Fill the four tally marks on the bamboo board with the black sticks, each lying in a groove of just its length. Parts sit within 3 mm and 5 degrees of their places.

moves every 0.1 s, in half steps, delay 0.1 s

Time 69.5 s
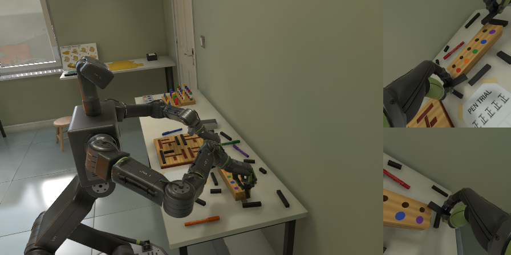C525 R544688505520598492598479498010t515533624i523558626m507557625r490542556l478542551e482646436 L513688571500600500400500505010t515467624i524442626m507442625r490457556l478458551e445651635

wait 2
Lt503483494i499509497m498508497
B497505503
B493514508
B488524513
B483533519
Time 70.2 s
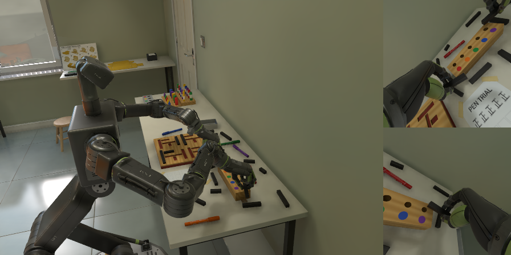C525 R543688507520598493598480499010t515533624i523558626m507557625r490542556l478542551e481646439 L512688574499600500400499504010t515467624i524442626m505442625r490457556l478458551e442651638

R494494508 B478541524
B474547527
B471552530
Rt502518494i499492497r500501500 B470556532
B469558533
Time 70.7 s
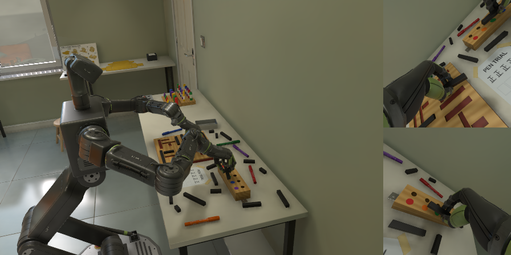C525 R525688541521598495598480508010t515533624i523558626m507557625r490542556l478542551e471646467 L488688604500600500400500495010t515467624i524442626m505442625r490457556l478458551e413651661

B468558534
B468556534
L498496499 B470554532
B473549528
B477543525
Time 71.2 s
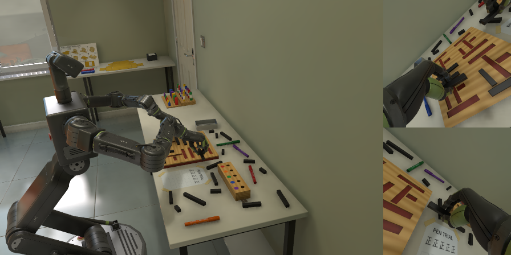C525 R497688583522598497596479520010t515533624i524558625m507557625r490543556l478542551e453646502 L453688641500600499402500483010t515467624i524442626m505442625r490457556l478458551e372651687

B481536521
Lt501483494m500507497 B485528516
B490518510
B496509505
hold
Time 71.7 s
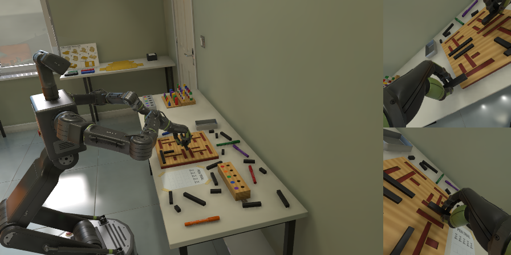C525 R479688606522598498594479527010t515533624i524558625m507557625r490543556l478542551e440646521 L430688660500600499403500476010t515467624i524442626m505442626r490457556l478458551e346651700

hold
hold
hold
hold
hold
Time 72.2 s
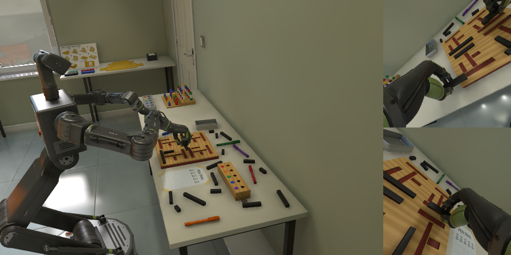C525 R479688606521598499594480527010t515533624i524558625m507557625r490543556l478542551e440646522 L430688660500600500403500475010t514467624i524442626m505442626r490457556l478458551e346651701

hold
hold
R498512501
R496524499
R496528499
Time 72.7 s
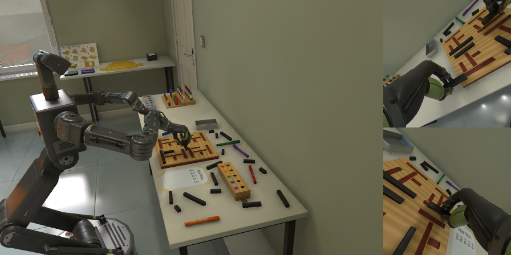C525 R479689606522598499594479527010t515533624i524558625m507557625r490543556l478542551e440647522 L430688660500600500403500475010t514467624i524442626m505442626r490457556l478458551e346651701

R496524499
R496514501
hold
hold
hold
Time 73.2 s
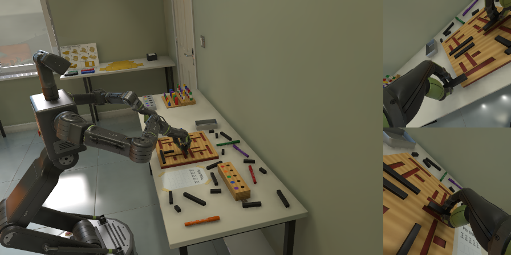C525 R478694606522598499594479527010t515533624i524558625m507557625r490543556l478542551e439649522 L430688660500600500403500475010t514467624i524442626m505442626r490457556l478458551e346651701

R496506501501502498500
R494516502501504496500
R494518502501504496500
R496514501
R498510501
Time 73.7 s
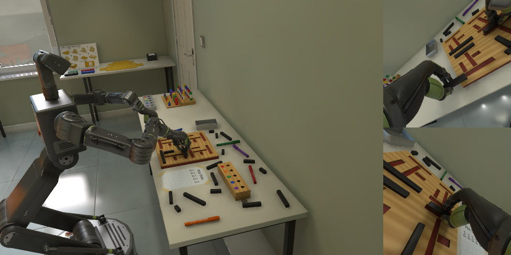C525 R478698606524597499594477525010t515533624i524558625m507557625r490543556l478542551e439651523 L430688660500600499403500475010t514467624i524442626m505442626r490457556l478458551e346651701

R498504501
R497500503502500501500
R497500505504500501500
R499500502507500502500
R498500499510500506500
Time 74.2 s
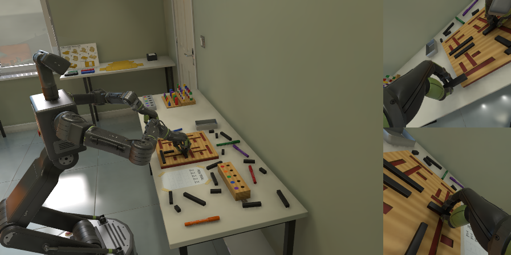C525 R478699607523597501594477524010t515533624i524557625m507558625r490543556l478542551e439652523 L430688660500600500403500475010t514467624i524442626m505442626r490457556l478458551e346651701

R493500498506500509500
R493500498499500513500
R500500500495500520500
R504500501494500524500
R504500501495500520500e507486512
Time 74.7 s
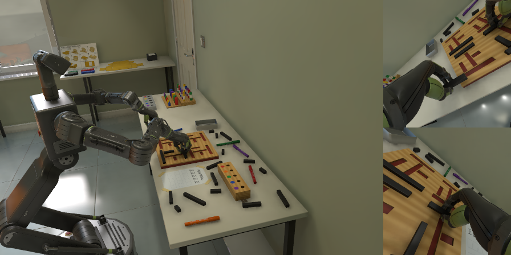C525 R477700606510599502597489524010t515533624i524558625m507558626r490543556l478542551e439652522 L430688660500600499403500475010t514467624i524442626m505442626r490457556l478458551e346651701

R502498501497500513500
Lt503483495i498510496
hold
R500498500
Rt503518494i499493498
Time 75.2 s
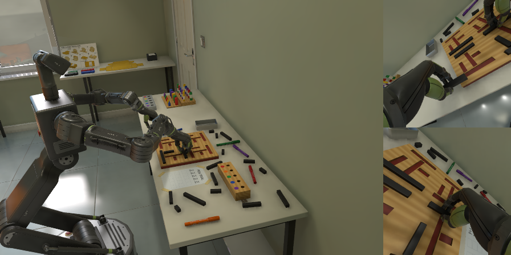C525 R478700607502600501597498524010t515533624i524558625m507558626r490543556l478542551e440650524 L430688660500600500403500475010t515467624i524443626m505442626r490457556l478458551e346651701

Rt502514495i499494498m499493497 L499498498
Rt501505499i500498499m500498499 L507502486501500496500
R499498498t500499500i500501500m500501500 L515506469504500493500
Rt500497500i500503500m500503500 L523512446507500488500
R498494501t500495500i500505500m500505500 L531516432510500483500
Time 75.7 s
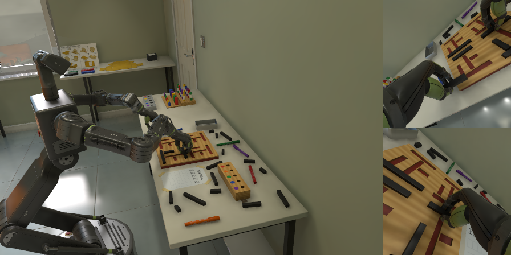C525 R478700606502600501597498524013t515531625i525559626m507559626r490543556l478542551e440650524 L433689656504600502403504475010t515467624i525443626m505442626r490457556l478458551e348652699

R498486499i499506500m500507500r500498503l501498502 L535518431511500480500
R497474497t500495500i499506500m500507500r500497504l501497503 L531516438509498481500
R495468481t500498500i499505500m499505500r500499505l500499504 L522512453507498486500e531512467
R490466463i500503500r500499503l500499503 L514506467504500493500
R485470438500502500500 L506500484
